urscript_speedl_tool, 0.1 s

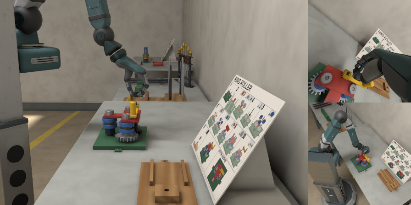R -65 250 1204, 0 100 0, 98 0 -20, 14, tips 15 33 124, 24 62 125, 6 62 124. Base. Camera 437, 0 23 97, 100 -1 0

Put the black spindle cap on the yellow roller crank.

speedl(in_tool([0.039, -0.027, 0.022, -0.08, 0.00, -0.19]), a=5)
rq_move(255)
set_thumb([0.000, 0.000, 0.000])
set_index([0.000, 0.000, 0.000])
set_middle([0.000, 0.000, 0.000])
set_base([0.000, 0.000, 0.00])
